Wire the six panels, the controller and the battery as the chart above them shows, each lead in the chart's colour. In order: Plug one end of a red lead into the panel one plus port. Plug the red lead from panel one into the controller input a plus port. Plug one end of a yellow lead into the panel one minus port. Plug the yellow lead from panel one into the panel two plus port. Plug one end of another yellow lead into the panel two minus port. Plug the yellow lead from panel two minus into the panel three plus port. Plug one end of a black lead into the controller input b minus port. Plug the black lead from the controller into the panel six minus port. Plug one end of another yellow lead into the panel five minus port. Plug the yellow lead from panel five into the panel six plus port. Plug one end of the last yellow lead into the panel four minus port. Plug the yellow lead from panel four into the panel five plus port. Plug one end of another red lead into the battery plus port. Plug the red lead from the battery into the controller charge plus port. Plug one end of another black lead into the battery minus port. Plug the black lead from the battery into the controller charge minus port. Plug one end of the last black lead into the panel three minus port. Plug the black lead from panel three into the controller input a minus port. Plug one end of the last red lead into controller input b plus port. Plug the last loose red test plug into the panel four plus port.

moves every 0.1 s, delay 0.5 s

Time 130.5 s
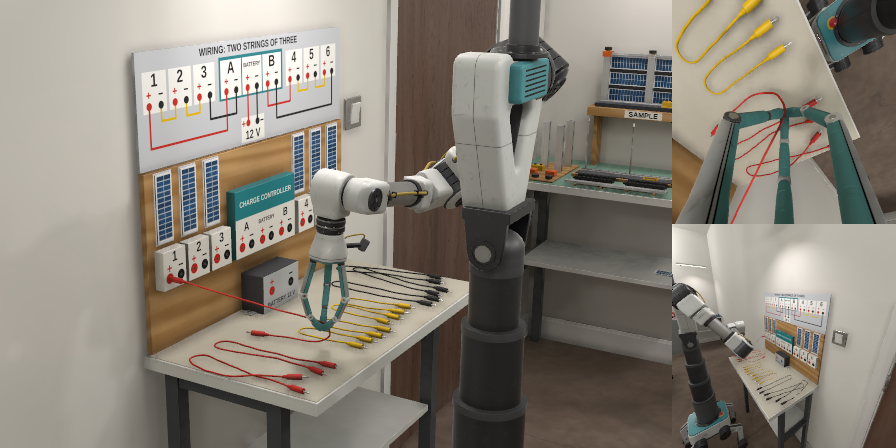C516 R493692723493600500493500400000t500496699i505503700m496503700e564628783

R504507499
R502503499m511493495
Rt500503498i496497497m506496496
Rt500493499i504502499m495502498
Rt500487500i510506500m488506499
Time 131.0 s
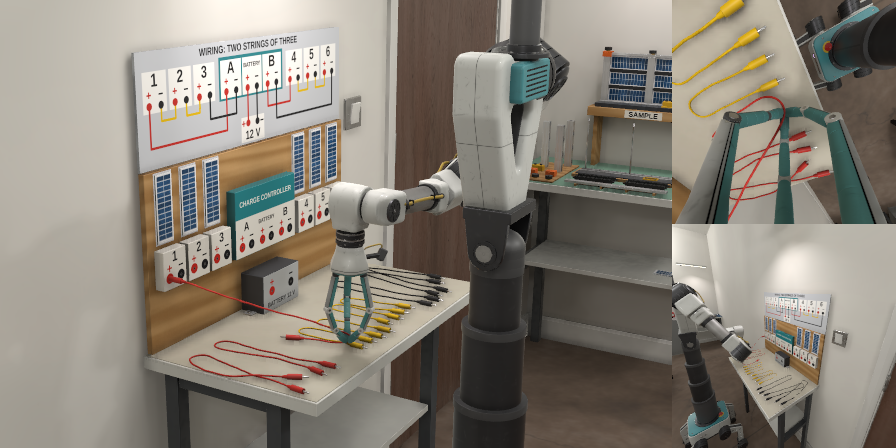C516 R504699725499600499503499400000t500496699i505503700m496503700e573628787

Rt500486501i510506501
Rt500489501
Rt500496500i503502500
Rt500500499
R499498501t500502500
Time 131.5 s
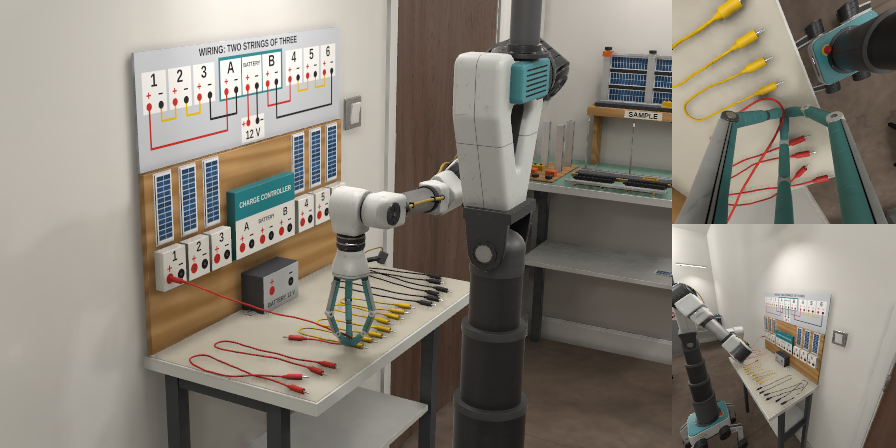C516 R505701725499600499504499400002t500492698i507504699m494504698e573628786

R494494509
R488488518
R485477522
R487467520500500499500t500503500i498499500m501499500
R491461513t500505500i496497500m503498500
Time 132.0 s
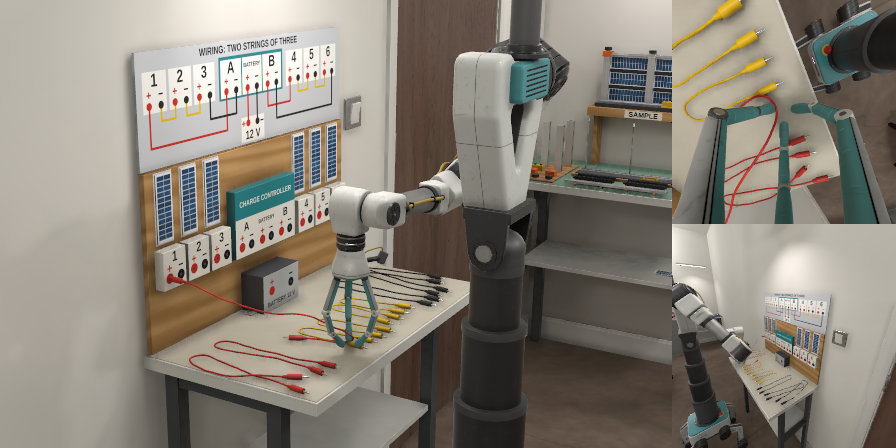C516 R505701725499600499504499400025t500480699i516509699m484509699e573628786

R496461506t500505500
R499462501i496498500m503498500
R501463499t500503499i497499499m502499499
R500465499t500507498i492496497m508496498e490483511
R501469498t500501500i499500500m500500501e489478514
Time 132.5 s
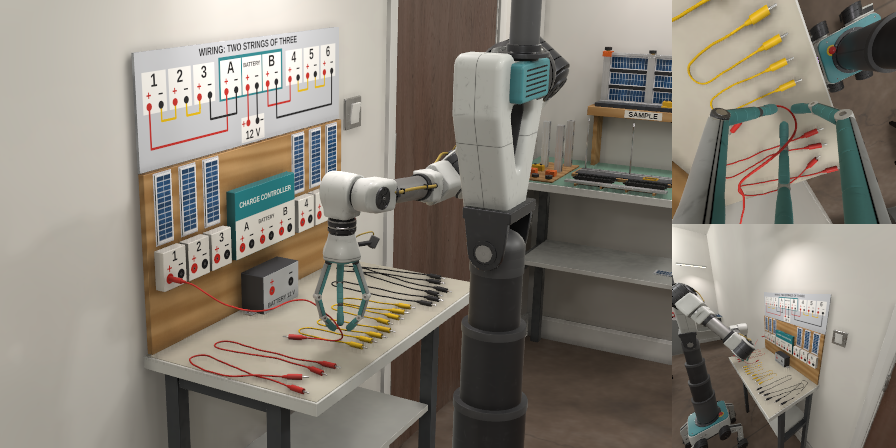C516 R500691733500600499504499400021t500484700i515509699m485509699e570623791

R500479499t500502499i496497499m504498499e491481512
Rt500496501i504502502m497501501
R501496498
Rm498501501
hold
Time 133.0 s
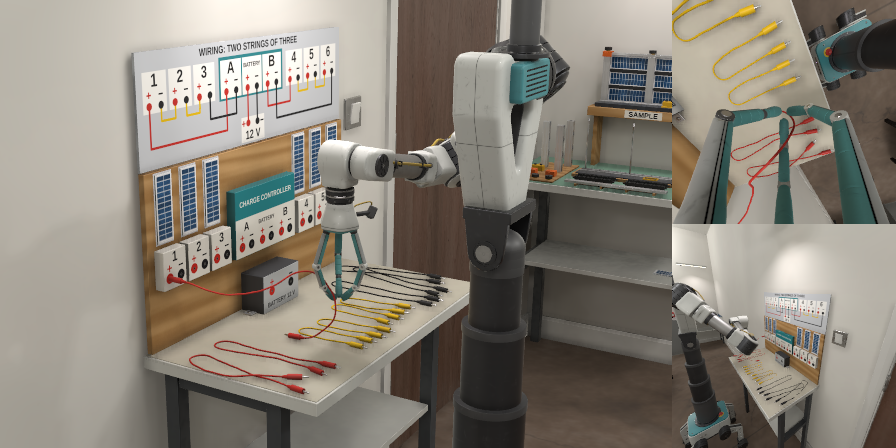C516 R499677734500600499504499400006t500491698i508505698m491505698e567619794

hold
R499505497501499503500t500496500i503502500m497502500
R499510495501498505500t500491500i508505500m492505500
R500514494500496510500t500486500i512507500m488507500
R501515493499495513500t500485500i514508500m487508500
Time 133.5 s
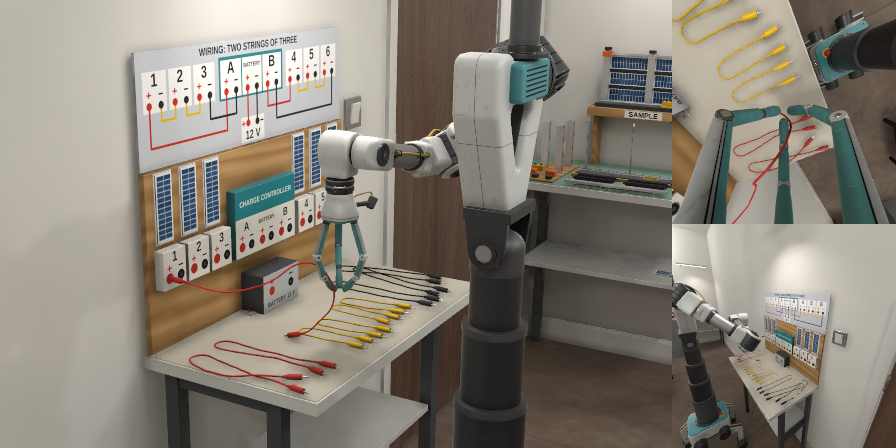C516 R500673734500600499504499400012t500487699i511506699m489506699e565614796

R502514495499494515500
R503513495498493516500
R502511496498493517500
R502511495498493517500
R502511496497493517500
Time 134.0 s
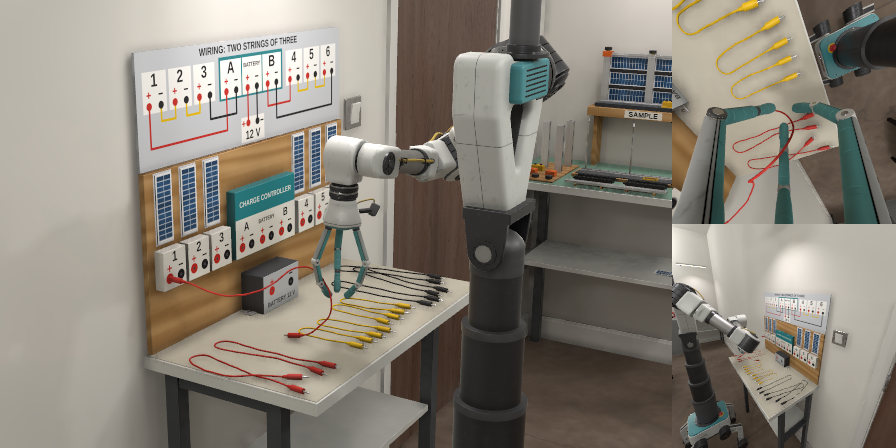C516 R499677733493600500507500400034t500476699i520512700m480512699e567616796

R502512496497493516500
R502513496497493516500
R502514496497493516500
R501514496496493515500
R501514496496494513500
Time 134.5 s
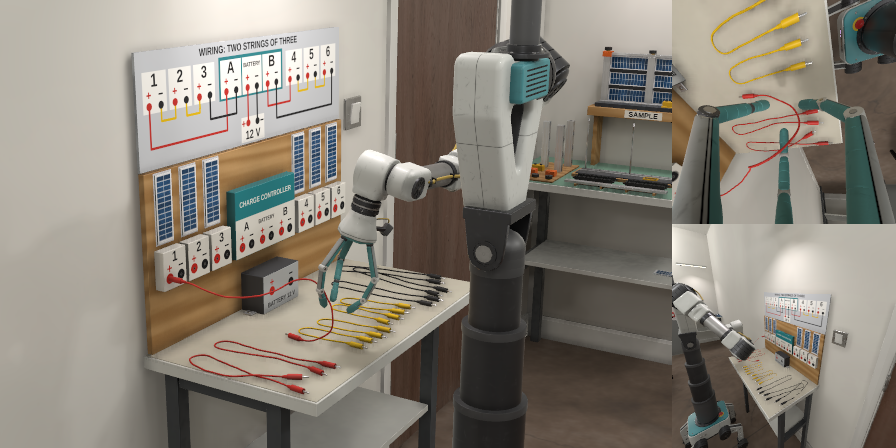C516 R498682731470595495517500401050t500468699i528516700m473516699e582618798

R500512495497496509500
R500510495499498506500
R502502497
R506493499
R510485502
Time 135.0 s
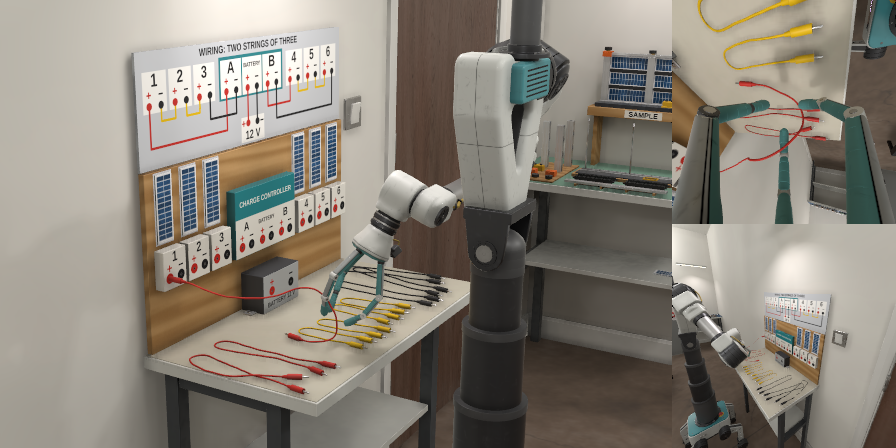C516 R497687729450586486527500404050t500468699i528516700m473516699e598618799

R513480503
R515478504
R515477503
R513480503
R510484502
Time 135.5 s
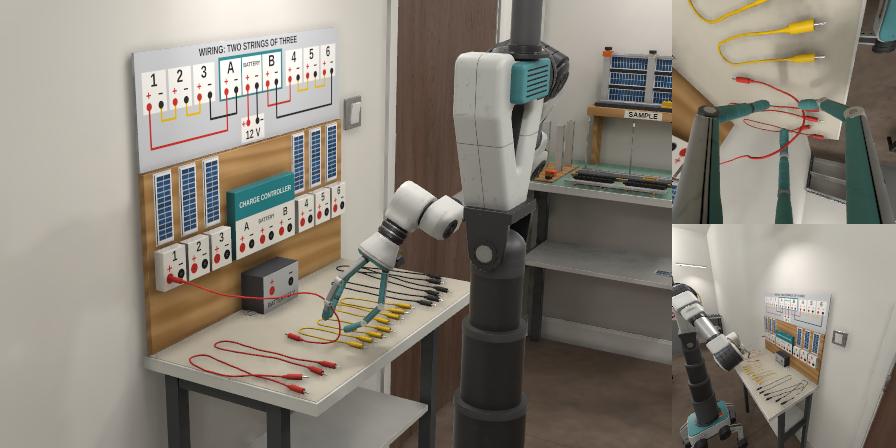C516 R498688728445582483530500404050t500468699i528516700m473516699e605617799

R506490500
hold
hold
hold
hold
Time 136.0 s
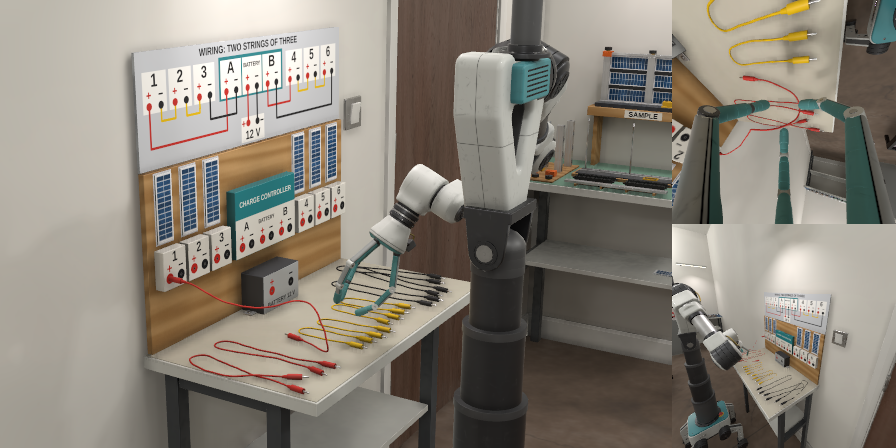C516 R504680730445582483529500404050t500468699i528516700m473516699e610613802

hold
hold
hold
hold
hold
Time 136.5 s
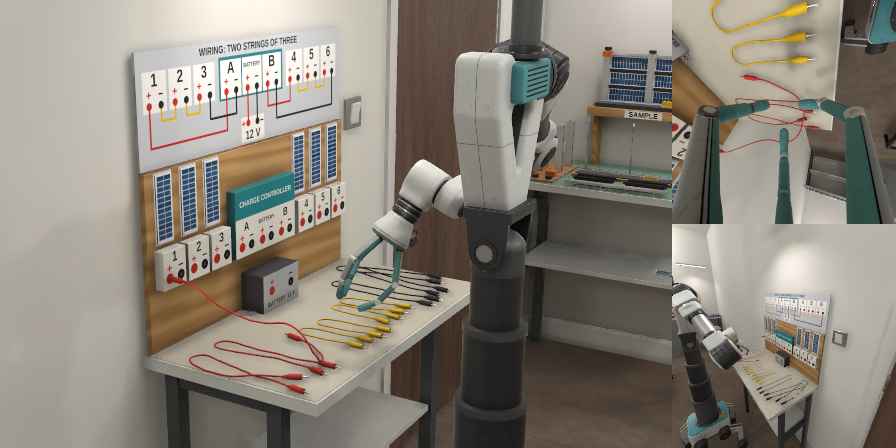C516 R505679731445582483530500404050t500468699i528516700m473516699e611611803

R497498499501504494500t500504500i496498500m503498500
R493498499502510487500t500509500i491495500m508495500
R483498500503517478500t500511500i490494500m510494500
R475499503504523473500t500511500i490494500m510494500
R466500506503526470500t500511500i491494500m509495500
R461501509501528469500t500503499i494497498m505497498
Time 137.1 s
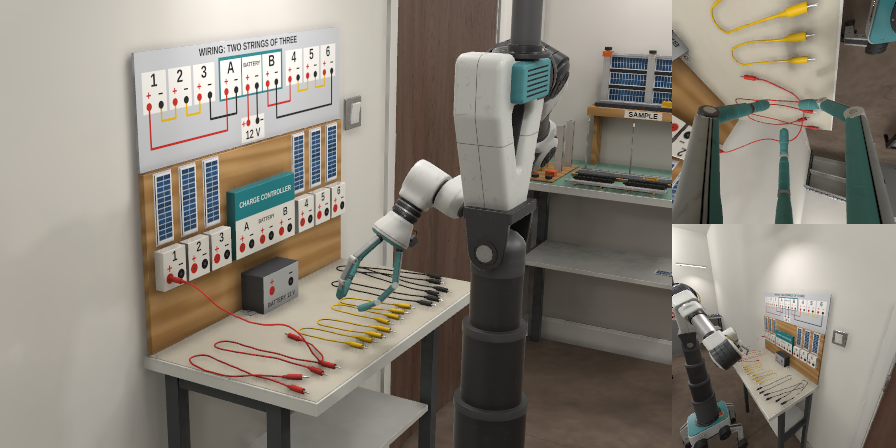C516 R505679731445582483530500404050t500468699i528516700m473516699e611611803

R457503513499530472500t500500501i499499500m501500500
R455505515497531476500t500499500i499500500m500500501
R454509517496534484500t500506499i495497499m505497499
R454512518497536492500t500502500i499499500m500499500
R460515516499535498500t500501500i499499500m502499500
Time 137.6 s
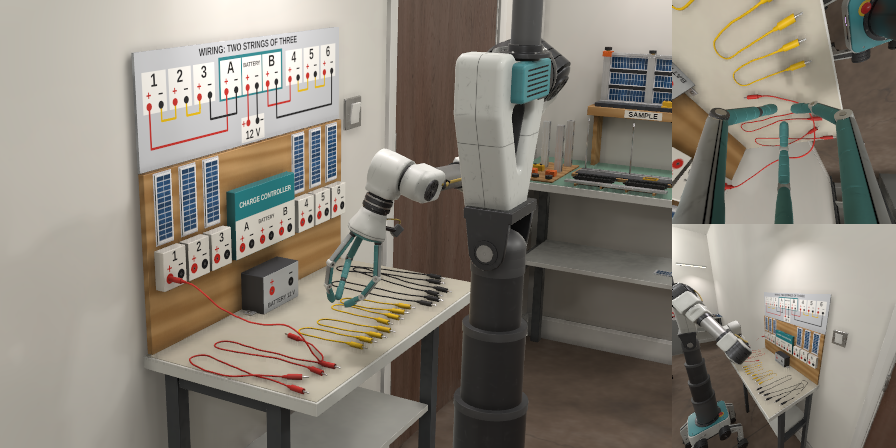C516 R499680733469595497505498400021t500483699i515509700m485509699e585619798

R468516513500531500500t500504499i495497498m505497498
R479515508501524501500t500501500i499500500m501500500
R488513505501516501500t500505499i495497498m505497498
R494508501501509501500t500498501i504502502m497502502
hold
